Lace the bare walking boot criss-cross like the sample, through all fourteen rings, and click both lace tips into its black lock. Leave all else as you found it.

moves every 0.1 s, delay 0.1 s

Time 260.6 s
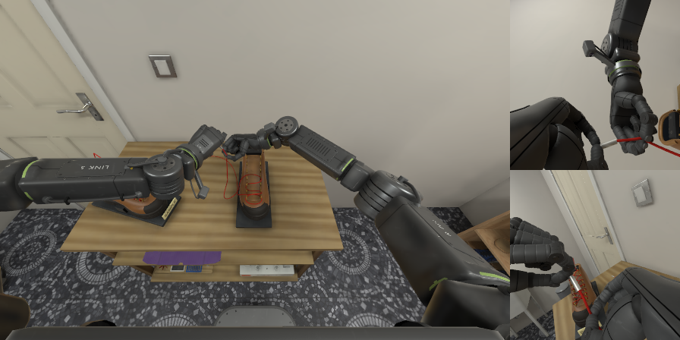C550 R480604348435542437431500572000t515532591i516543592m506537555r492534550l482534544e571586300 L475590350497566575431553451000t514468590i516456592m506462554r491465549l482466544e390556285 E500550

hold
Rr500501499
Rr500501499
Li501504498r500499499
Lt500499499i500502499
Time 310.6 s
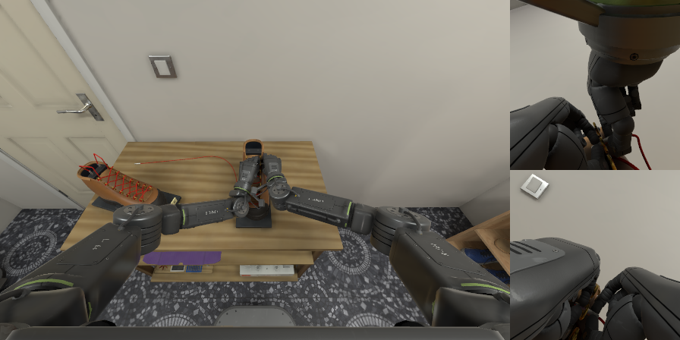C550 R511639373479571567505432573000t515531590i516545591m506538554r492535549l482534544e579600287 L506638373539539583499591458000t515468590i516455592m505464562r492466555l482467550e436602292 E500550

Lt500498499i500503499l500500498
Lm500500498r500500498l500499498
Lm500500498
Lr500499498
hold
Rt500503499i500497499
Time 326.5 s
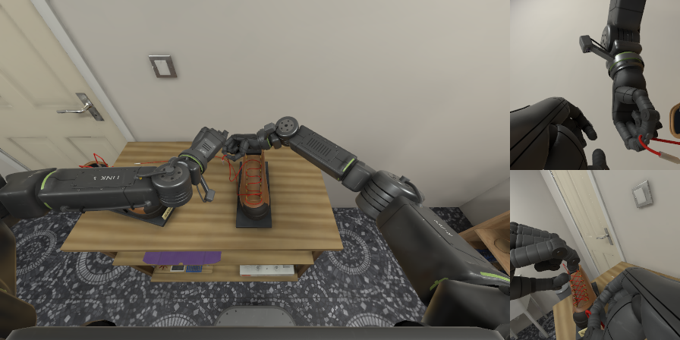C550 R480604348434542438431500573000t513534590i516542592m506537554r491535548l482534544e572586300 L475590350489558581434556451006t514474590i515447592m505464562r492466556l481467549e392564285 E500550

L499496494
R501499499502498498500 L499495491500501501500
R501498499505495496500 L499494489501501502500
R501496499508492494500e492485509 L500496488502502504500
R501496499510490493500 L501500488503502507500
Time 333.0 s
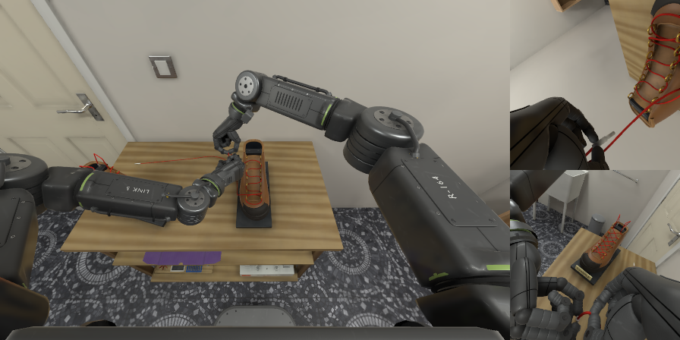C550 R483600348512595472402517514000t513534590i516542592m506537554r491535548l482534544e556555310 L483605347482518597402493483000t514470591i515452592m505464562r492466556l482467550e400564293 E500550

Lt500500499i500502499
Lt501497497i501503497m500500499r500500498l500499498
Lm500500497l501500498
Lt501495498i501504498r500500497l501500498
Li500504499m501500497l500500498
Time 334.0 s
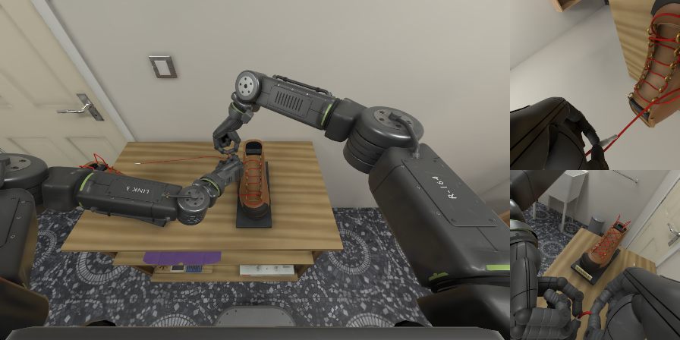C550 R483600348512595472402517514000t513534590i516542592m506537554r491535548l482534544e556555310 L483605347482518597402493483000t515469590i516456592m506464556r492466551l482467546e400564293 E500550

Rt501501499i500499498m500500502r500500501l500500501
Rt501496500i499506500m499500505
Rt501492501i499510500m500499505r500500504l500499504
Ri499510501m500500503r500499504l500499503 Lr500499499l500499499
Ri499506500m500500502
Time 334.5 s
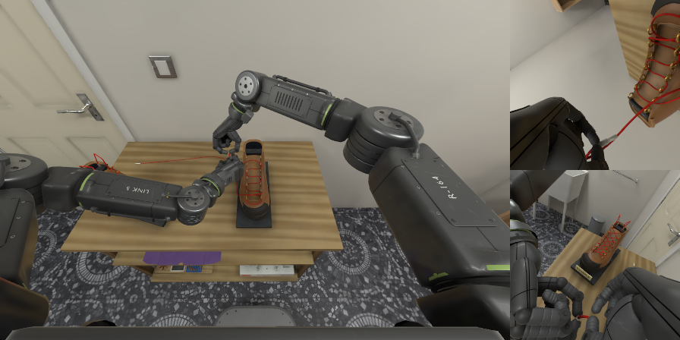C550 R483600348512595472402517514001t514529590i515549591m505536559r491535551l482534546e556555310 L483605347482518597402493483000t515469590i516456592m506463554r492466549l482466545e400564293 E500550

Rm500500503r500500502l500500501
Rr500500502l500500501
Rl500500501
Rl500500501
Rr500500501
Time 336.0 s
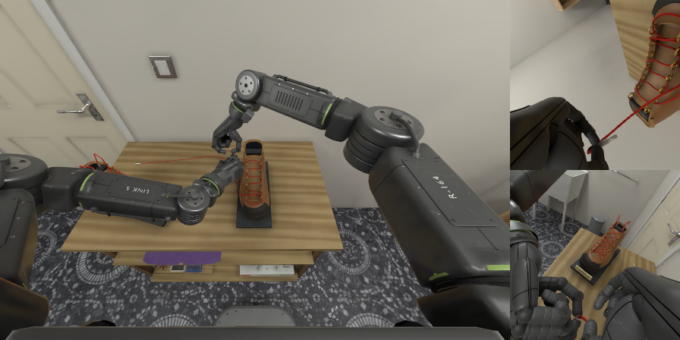C550 R483600349512595472402517514006t514526591i515553591m506536562r491534555l482532550e556555310 L483605347482519596402495483000t515469590i516456592m506463554r492465549l482465544e400564293 E500550

R514489506504505500500 L499502506495497486500
R516493506507509501500 L499502507494496484500
R517497505510512501500 L499502507494496484500
R518501504512514502500 L499502508493495483500
R518503504514516502500 L499503508493495483500e499505498
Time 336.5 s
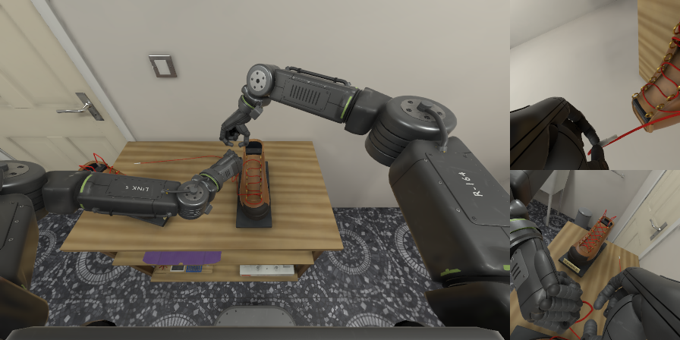C550 R489596352509598480405514526006t514526591i515553591m506536562r491534555l482532550e564550309 L482606351482532593404515477000t515469590i516456592m506463554r492465549l482465544e399566292 E500550

R518505505515517502500 L498503508493495483500
R517506505515517502500 L498503508493495483500
R517506505515517502500 L497503508493495483500
R517506504514517502500 L497502509493495482500
R517506504514518502500 L497503508493496482500
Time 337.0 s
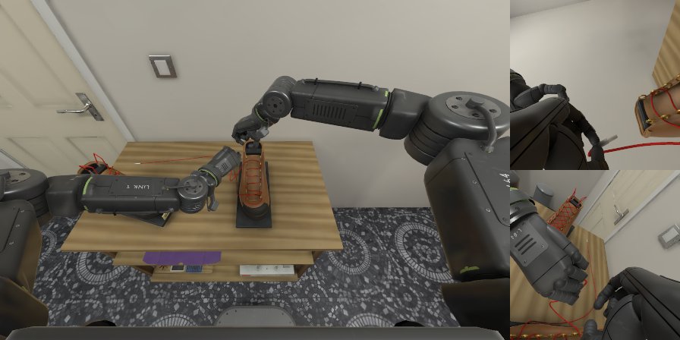C550 R497599355504600501415503552006t514526591i515553591m506536562r491534555l482532550e578547306 L481609355486547587413536466000t515469590i516456592m506463554r492465549l482465544e398569290 E500550

R517506504514518503500 L498503508494496483500
R516507504515518502500 L498503508494495483500
R516506504515517502500 L498503509493495483500
R516507504515517502500 L497503509493495482500e502506499
R515507505515517503500 L497504509493495482500
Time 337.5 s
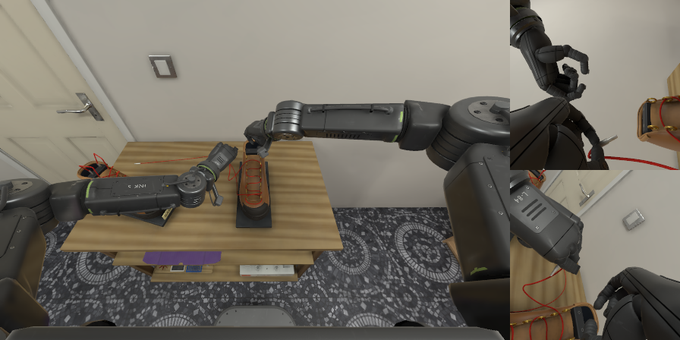C550 R504602358504597522432486572006t514526591i515553591m506536562r491534555l482532550e586547303 L480611359494560580428553455000t515469590i516456592m506463554r492465549l482465544e398574288 E500550

R512508505515516504500 L498505509494495483500
R509509504515514507500 L498507509493495483500
R505511502515511510500 L499509509493495483500
R501514501515508513500 L499511509493495483500
R498517500515505515500 L500513510494495483500
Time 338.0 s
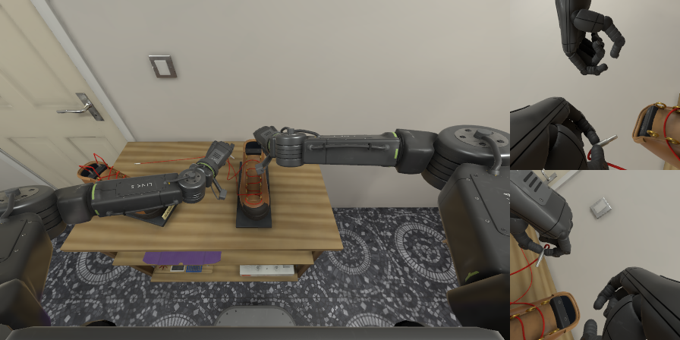C550 R508607361502590543452463580006t514526591i515553591m506536562r491534555l482532550e590558301 L480614364506568573449565444000t515469590i516456592m506463554r492465549l482465544e399578287 E500550

R496518500516504516500e502541490 L500514511494496483500
R495518500516503517500 L500515511493496482500
R494518500516503517500 L500516511493495482500e509513500
R494519500516503517500 L500516510493495483500
R494519500516503517500 L501515511493495483500
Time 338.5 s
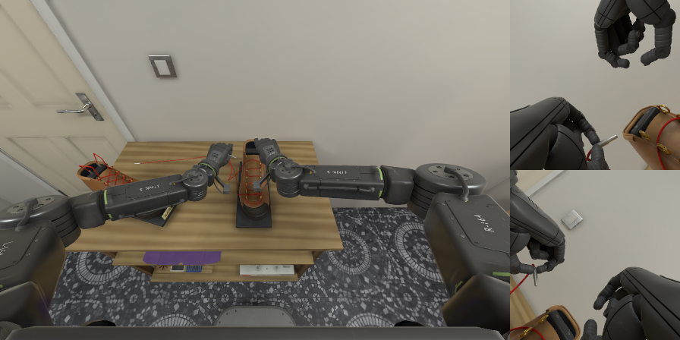C550 R506614362484576563470435570006t514526591i515553591m506536562r491534555l482532550e590576296 L480622369520573566471569433000t515469590i516456592m506463554r492465549l482465544e402584286 E500550

R494520500516503517500 L501516510493495483500
R493519500516503517500 L502515511494495483500
R493519502514502516500e480530491 L503515510495496485500
R492518504513502514500 L504513509495496487500
R492516508510501510500 L506511508496497490500
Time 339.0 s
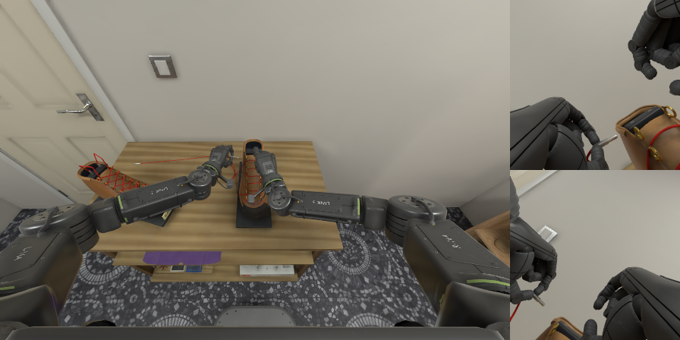C550 R502622364471553579492416554006t514526591i515553591m506536562r491534555l482532550e585593290 L481629374535572560493566425000t515469590i516456592m506463554r492465549l482465544e407591286 E500550

R492515512507501506500 L509508507497498493500
R493513514503501503500 L510506505498499496500
R493510514 L510504504499499498500
R495507511 L508502503
R496504508 L507501502
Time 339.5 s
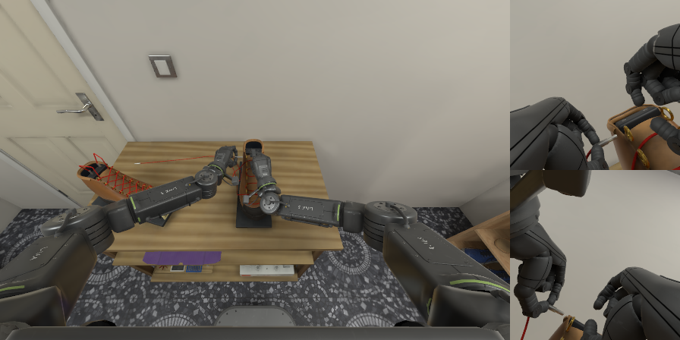C550 R499628370468545584499412547006t514526591i515553591m506536562r491534555l482532550e575599290 L485632377539571558501563422000t515469590i516456592m506463554r492465549l482465544e412595287 E500550

R499502504500500500500
hold
R501499499
hold
hold
R500500500 L502499499
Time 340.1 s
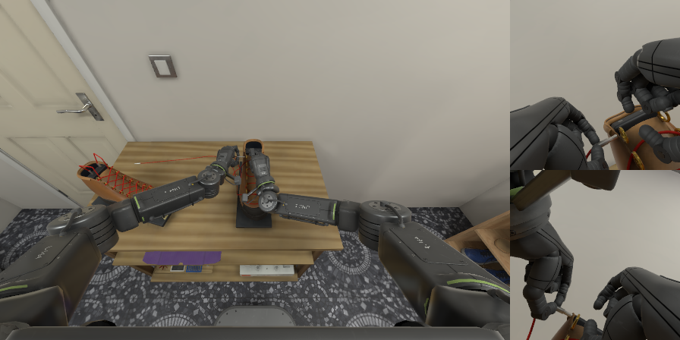C550 R498629372468545584499412547006t514526591i515553591m506536562r491534555l482532550e572599291 L486633378539571558501563422000t515469590i516456592m506463554r492465549l482465544e414596287 E500550

R499501502 L503499499e503498503
R499502504 L505500499e505498504
R499502505500501500500 L507500499
R498503505 L509500498
R498503505500501501500 L509499498
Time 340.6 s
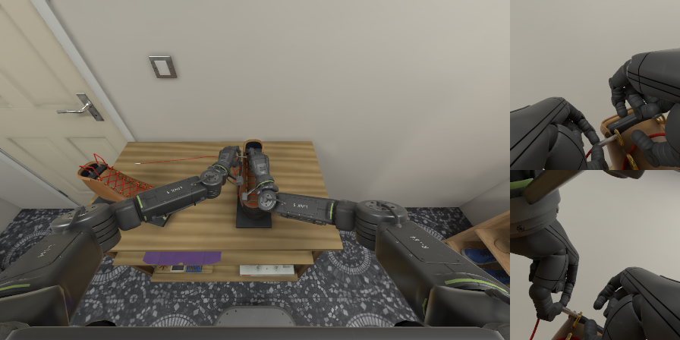C550 R498630374468545584499412547006t514526591i515553591m506536562r491534555l482532550e571599291 L488633378539571558501563422000t515469590i516456592m506463554r492465549l482465544e415596288 E500550

R498503506 L509498498
R499503505 L509498498
R499502504 L507498498
R500501502 L505499498
L503499498
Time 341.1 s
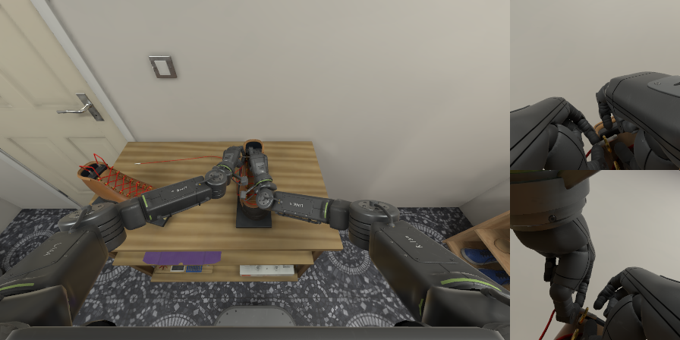C550 R497632376469544584500412547006t514526591i515553591m506536562r491534555l482532550e567600291 L492633377539571558501563422000t515469590i516456592m506463554r492465549l482465544e417596289 E500550

hold
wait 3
Rt500502500i500498500
Rt500504500i500495500
Rt500504500
Rt500503500i501495500
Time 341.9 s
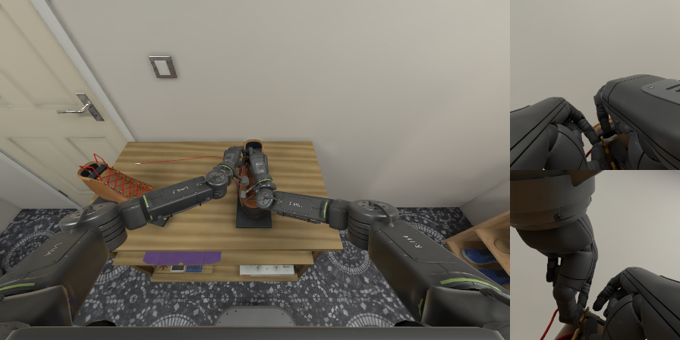C550 R497632377469545584500412547002t514528591i515551592m506536562r491534555l482532550e567600292 L492633377539571558501563422000t515469590i516456592m506463554r492465549l482465544e418597289 E500550

Rt500502500i501495500
Rt500503500i501495500
Rt500503500i500495500
Rt500500499i500499500
Rt500502498i500498498m500500499l500500499
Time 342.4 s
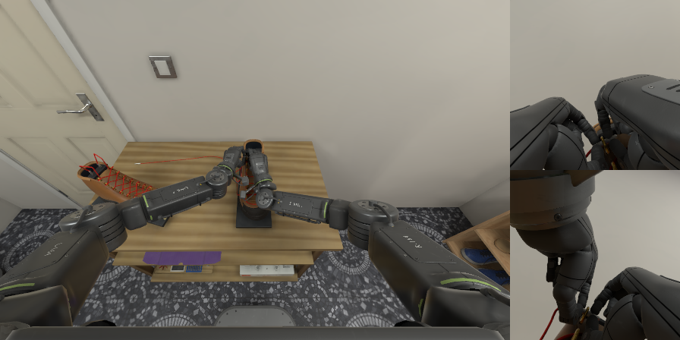C550 R497632377469545584500412547000t514531591i516545592m506536562r491534555l482532550e567600292 L492633377539571558501563422000t515469590i516456592m506463554r492465549l482465544e418597289 E500550

Rt501504497i501497497m500500497r500500498l501500498
hold
Ri501496498m500500497r500500498l501500498
Rm500500497r500500498l501500498 Li501505497
Rr500500498
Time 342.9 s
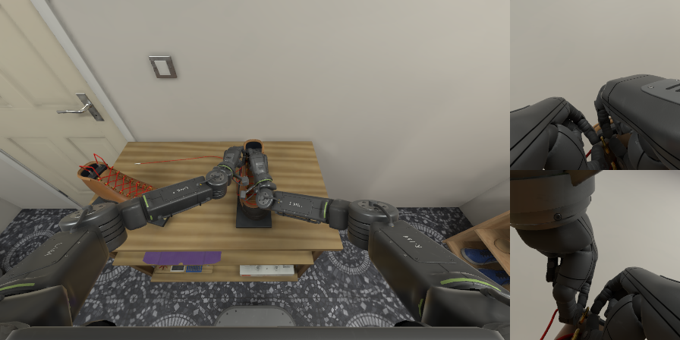C550 R497632377469545584500412547000t515532590i516544591m506536559r492534553l483532548e567600292 L492633377539571558501563422000t515469590i516456592m506463554r492465549l482465544e418597289 E500550

Rm500500497r500500498l500500498
hold
Rr500500498l500501498
Rm500501499r500500498 Lt500498499i500501499m500500502r500500501l500500501
Lt500502500i499496500m500502503r500502503l501501503
Lt500504500i499492500m499501506r500501506l501502505
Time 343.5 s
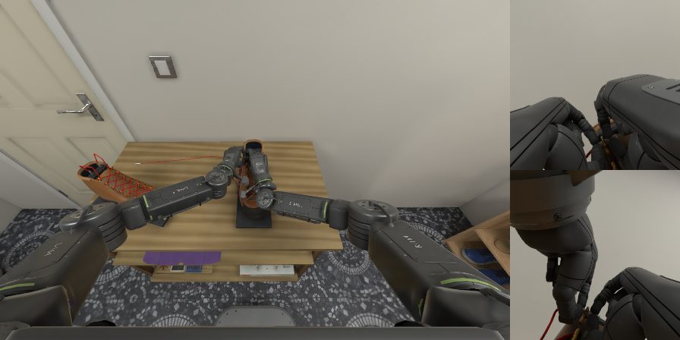C550 R497632377469545584500412547000t515532590i516544591m506537555r492534550l482533545e567600292 L492633377539571558501563422000t514469590i516455592m506463555r492465549l482465544e418597289 E500550

Lt500504500i499492500m499500504l500501503
Lt500504500m500500503
Rr500501499l500501499 Lt500502500i500498500m500500502r500500502l500500501
Lm500500502
Lm500499502l500500501
Ll500500501
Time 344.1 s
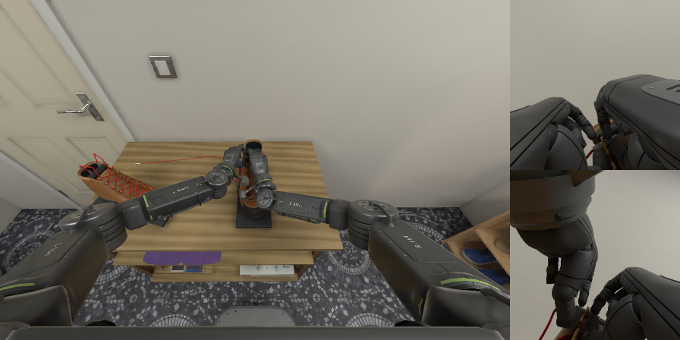C550 R497632377469545584500412547000t515532590i516544591m506537554r492535549l482534544e567600292 L492633377539571558501563422006t514474590i515447592m505464561r492466556l482467549e418597289 E500550

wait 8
R501499499 L500499498
R503499499500502500500 L498497497
R505499498500504499500 L496494495
R508499497501505498500 L494491494497500499500
R509498496501505498500 L492489494494500500500
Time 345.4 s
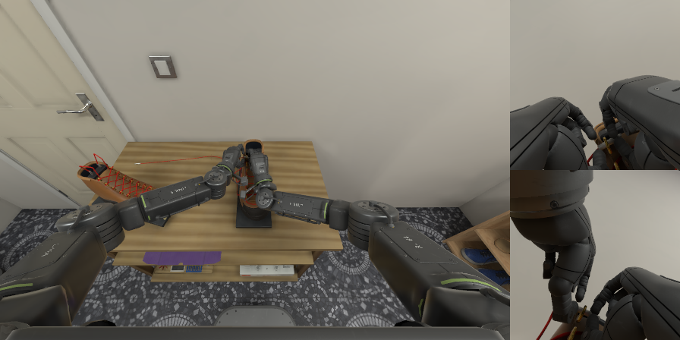C550 R498632376471545585501412547000t515532590i516544591m506537554r492535548l482534544e567600291 L491632376539572558501562422007t514475590i515447592m505463562r492466556l482467550e417596289 E500550

R510497496501504499500 L491487495489500500500
R511497497 L491487496486500500500
R509498498500501500500 L493489497487500500500
R506498498 L495492497490500500500
L498495497494500500500
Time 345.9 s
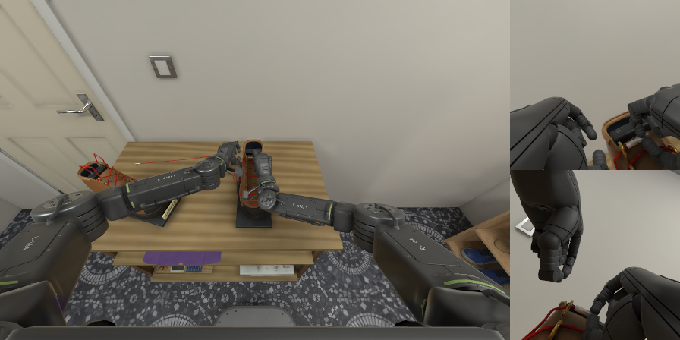C550 R502632376476545586502411546000t515532590i516544591m506537554r492535548l482534544e570601290 L488627374539580545502549413007t514475590i515447592m505463562r492466556l482467550e411588291 E500550

L499497498
R501499499
hold
hold
R501497498500501500500 L498498498500500499500
R502495497500501499500 L496496496
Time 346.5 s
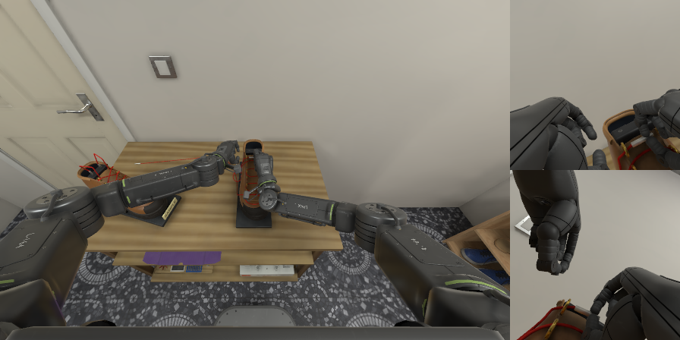C550 R503631375476545586502411546000t515532590i516544591m506537554r492535548l482534544e570601290 L487627374539582542502545411007t514475590i515447592m505463562r492466556l482467550e410585292 E500550

R503493497500502498500e504496503 L494495494500500498500e492496498
R503491496500502498500 L493494493500500497500
R504491496500504497500 L492493493500500496500
R505493495500505497500 L492491492500501496500
R505494494500507496500 L490490492499501496500
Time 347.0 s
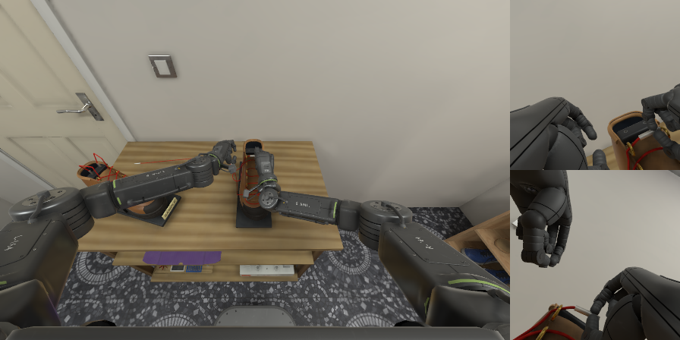C550 R504628374481546587501412547000t515532590i516544591m506537554r492535548l482534544e572599291 L484624372543580542504545411007t514475590i515447592m505463562r492466556l482467550e406584290 E500550

R505495493500509494500 L489488491499501496500
R506495492500511493500 L487485492498500496500
R507494490499512491500e495511492 L486483492497501496500
R509494489498513489500e497514488 L486479492496501496500
R512493488497512488500e499515486 L486476491495502496500
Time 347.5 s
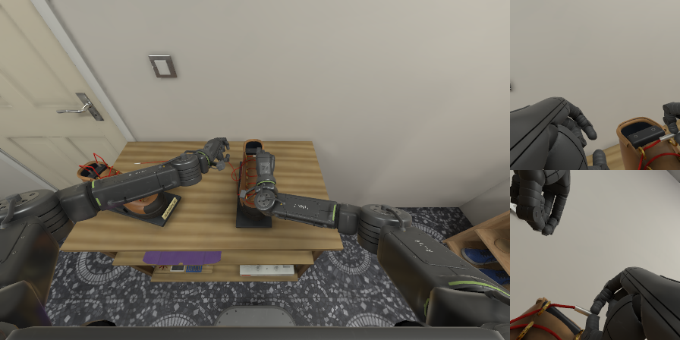C550 R507626371499548588499412548000t515532590i516544591m506537554r492535548l482534544e572601289 L479618368548578539505542409007t514475590i515447592m505463562r492466556l482467550e400581287 E500550

R516489490496509486500e507510488 L485473491494502496500
R521484492494506486500e515505489 L485472492493502496500
R524478497491500486500e524499490 L490472492492503496500
R526473501489495486500e531491494 L495473493491503495500
R526468505487492487500t500503499r500501500e536479502 L501473493491503494500
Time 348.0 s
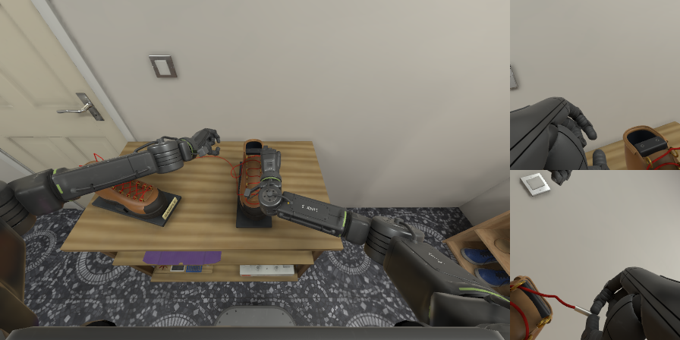C550 R516620368518554582485419557000t515532590i516544591m506537554r492535548l482534544e577605283 L473606365554579529505532405007t514475590i515447592m505463562r492466556l482467550e392570284 E500550

R526464507486490487500 L504474493491502494500
R525459510485490487500 L509475493492503494500
R524456512485491487500 L514477493492503493500
R523451513485493488500 L518479493492503492500
R524449513486495489500e519450517 L519480493492502492500e507486508
